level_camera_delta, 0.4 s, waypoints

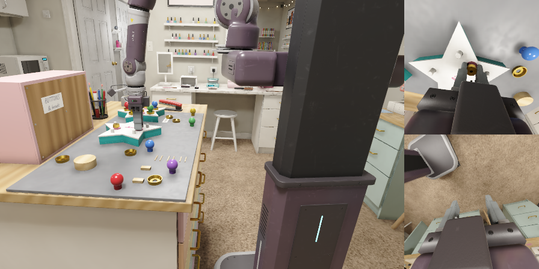R 511 170 1048, 0 100 0, 13 0 99, 63. L -239 287 862, 0 100 0, 9 0 -100, 23. Base. Camera 348, 1 35 94, 100 -2 0

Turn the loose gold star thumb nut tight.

R500500500500500500500 L499500500500532500489 B500500500
